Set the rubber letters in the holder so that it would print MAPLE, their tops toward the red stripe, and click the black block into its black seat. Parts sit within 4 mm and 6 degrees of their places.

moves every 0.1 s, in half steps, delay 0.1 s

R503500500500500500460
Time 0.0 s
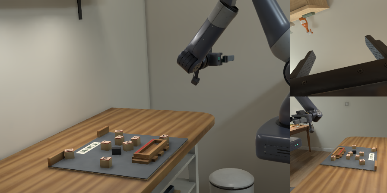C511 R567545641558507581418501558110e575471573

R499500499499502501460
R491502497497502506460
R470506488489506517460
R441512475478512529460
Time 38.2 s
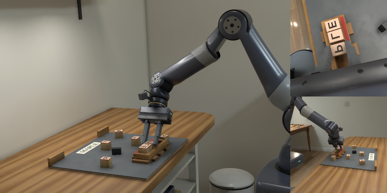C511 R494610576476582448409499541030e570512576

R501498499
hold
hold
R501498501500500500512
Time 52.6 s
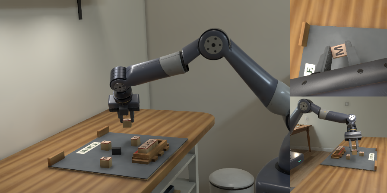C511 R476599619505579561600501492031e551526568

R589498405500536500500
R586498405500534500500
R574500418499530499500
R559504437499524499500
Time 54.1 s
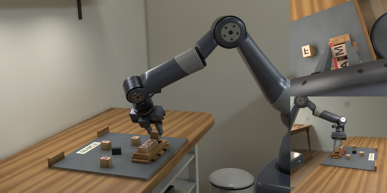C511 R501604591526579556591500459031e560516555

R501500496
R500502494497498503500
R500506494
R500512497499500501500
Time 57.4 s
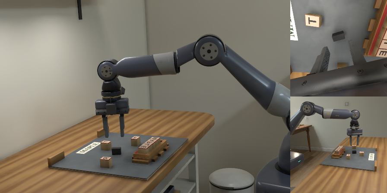C511 R465602581500600499600500497043e547530566

hold
R503504503
R504510504
R504524504
R504538504
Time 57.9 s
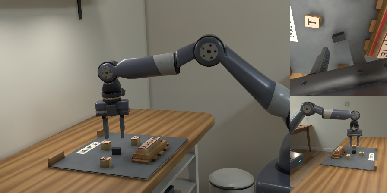C511 R465604581500600499600500497043e547531566

R503546503
R501540501
R503528500
R503514500
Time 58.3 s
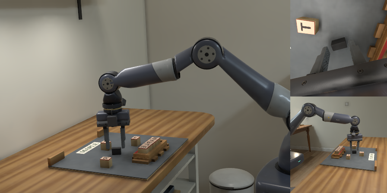C511 R465614582500600499600500497043e545533567

R503504500
R503500500
hold
hold
R503498500500500500477
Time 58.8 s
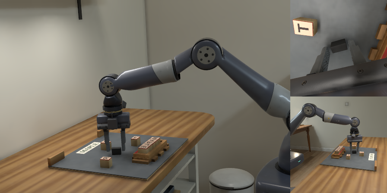C511 R465615582500600499600500497043e545533567

hold
hold
hold
hold
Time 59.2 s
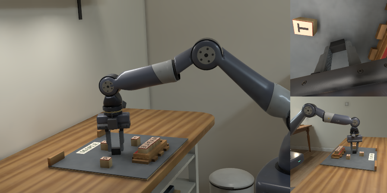C511 R465615582500600499600500497031e545533567

hold
R503492503
R503482503
R503462500
R503438500
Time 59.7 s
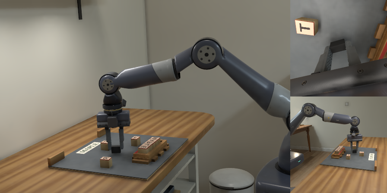C511 R465613582500600499600500497031e545533567

R506434503500490500500
R511452505500476500500
R519474509500460500500
R526488513500442500500
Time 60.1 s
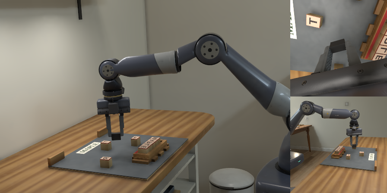C511 R466601582500600500600500510031e548529566

R530496515499432501500
R532498513499430501500
R533498512500428500500
R533498512501426501500
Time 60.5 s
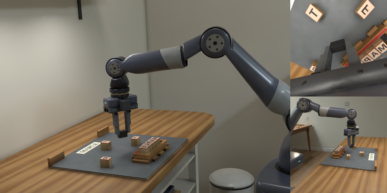C511 R472601585500600499582500557031e552524567

R533498512500428500500
R534496510500428500500
R534498510499428501500
R537498510499426501500
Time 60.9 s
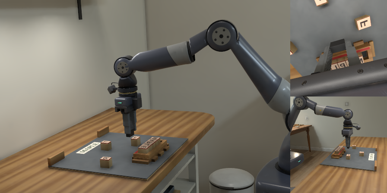C511 R479601588500600500539500592031e558519568

R537498510500426500500
R537498510500426500500
R537498510500428500500
R540498510499426501500
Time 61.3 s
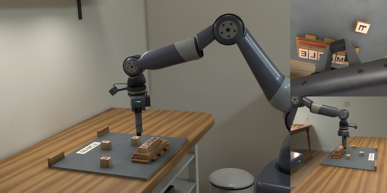C511 R487601590500600500484500599031e563515568

R540498510499426501500
R540498510500428500500
R540498510500428500500
R540498513500430500500
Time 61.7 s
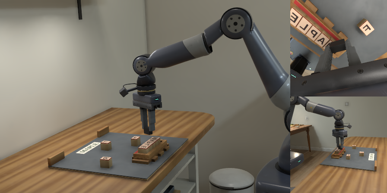C511 R495601592500600500434500575031e569511568

R533500512500442500500
R526504508500458500500
R516512504500474500500
R509520503500488500500
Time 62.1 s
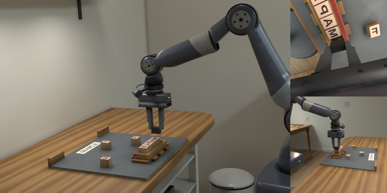C511 R502602594500600500410501544031e574508569

R504520501
R503514500
R500506500499500501500
hold
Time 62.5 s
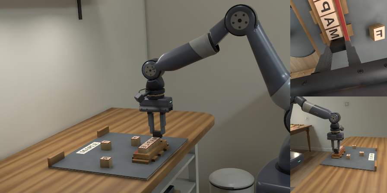C511 R502606594501600500409501541031e573508569

R503498500
hold
hold
hold
R501498499503500500500
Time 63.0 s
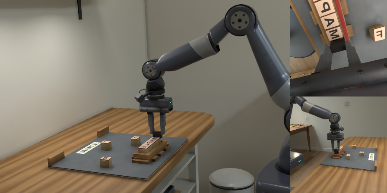C511 R502606594500600499409500541031e573508569

hold
R500502497503498500500
R501504496504498501500
R503510497
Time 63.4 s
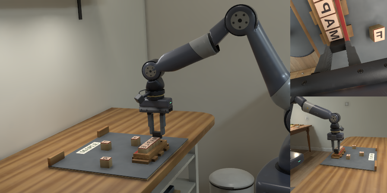C511 R502606593500600502409500540031e573508569

R503514500
R501518501
R501516501
R501514501
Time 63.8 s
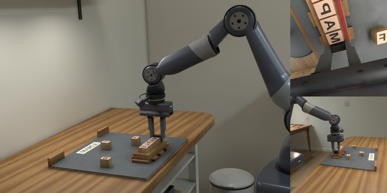C511 R502609593500600502408499540031e572509568

R503514500
R503514500
R503520500
R503526500
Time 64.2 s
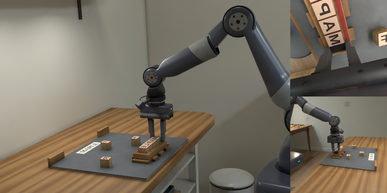C511 R502611593499600503409498540031e571509569

R503530500500500497500
hold
R501530501
hold
R503528500
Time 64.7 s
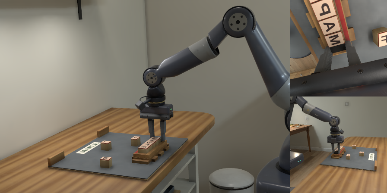C511 R502611593499600502408499540031e571510569

R503520500
R503510500
R503500500
R503492500
R501488501
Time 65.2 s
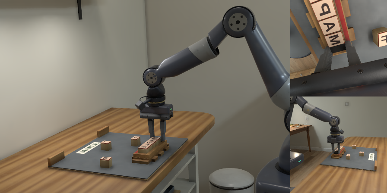C511 R502611593500600502409499540031e571510569

hold
hold
hold
hold
R503500500
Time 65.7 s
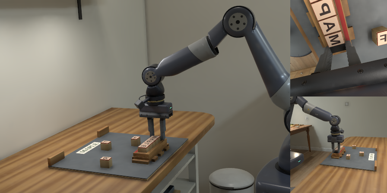C511 R502610593501600503408499540031e571509569

R503504500
hold
R503498500499500501519
R503498500
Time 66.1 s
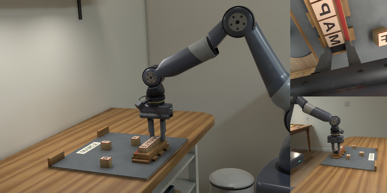C511 R502611593500600503408499540031e571509569

hold
hold
R501498501
R501494501
R501484499
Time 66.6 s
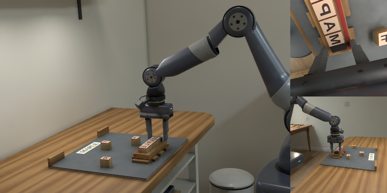C511 R502611593500600502408499540050e572509569

R501462499
R501442501499502501500
R509426505492510503500
R514420511482518508500
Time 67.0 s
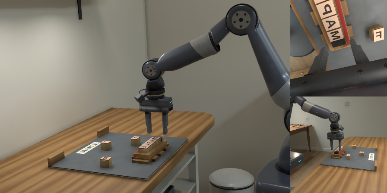C511 R502603593500600502409499541050e575507568

R523430516472530515500
R528452520465540522500
R530474523464546527500
R533486526466546531500
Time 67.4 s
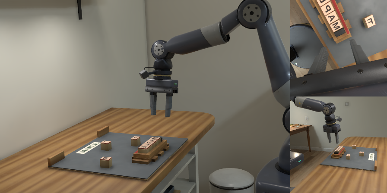C511 R506589596487598484420499560050e585503570

R532492524470542532500
R525496520477536528500
R517498514486524517500
R510498507493512510500
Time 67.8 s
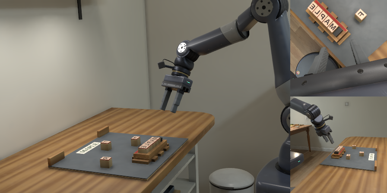C511 R513587601458586472443500582050e597499571

hold
hold
hold
hold
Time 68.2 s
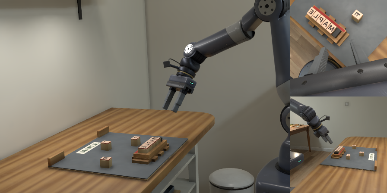C511 R514587602453583471448500585050e599499570

hold
R501502499
hold
hold
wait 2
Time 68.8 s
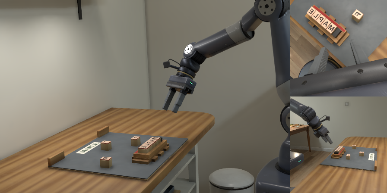C511 R514587602453584471447500585050e599499570

hold
hold
hold
hold
